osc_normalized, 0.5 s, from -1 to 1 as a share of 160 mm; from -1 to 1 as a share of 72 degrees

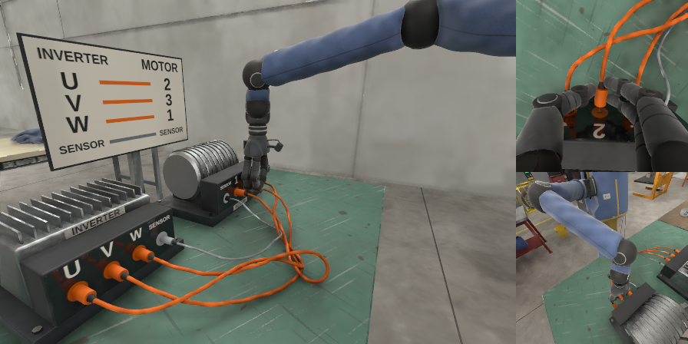R 938 -287 80, 0 -1 -100, -30 96 -1, 12, tips 0 -20 175, 15 11 177, -15 17 177. Base. Camera 360 299 389, 67 -68 -30, -71 -70 1

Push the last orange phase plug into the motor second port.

[0.072, 0.024, -0.002, 0.000, 0.000, 0.000, 1.00, 0.000, 0.000, 0.000, 0.000, 0.000, 0.000, 0.000, 0.000, 0.000, 0.000, 0.000, 0.000]
